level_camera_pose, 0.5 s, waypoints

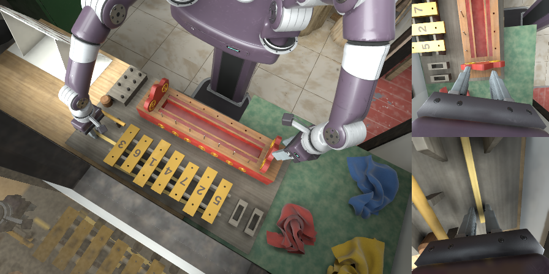R -374 870 341, -6 99 -11, -49 -13 -86, 23. L 265 680 221, -24 96 13, 69 7 72, 45. Base. Camera 1675, 4 93 35, 100 -5 0
R406717335494599489451487414023 L566670305476596513569507572045 B500500500

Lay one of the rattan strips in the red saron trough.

R424718326489598481451478415023
